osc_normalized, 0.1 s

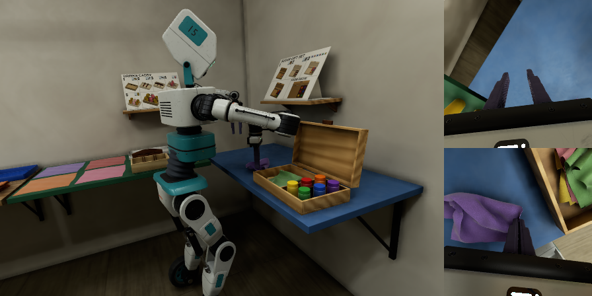R 333 -173 844, 0 -1 -100, -75 -67 1, 2. L 508 260 953, 0 0 -100, 59 -81 0, 42. Base. Camera -398 -1081 1234, 49 84 -23, 85 -51 -8

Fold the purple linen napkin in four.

[0.000, -0.003, -0.002, -0.002, 0.005, -0.006, 1.00, 0.000, 0.000, 0.000, 0.000, 0.000, 0.000, 0.35, 0.000, 0.000, 0.000]
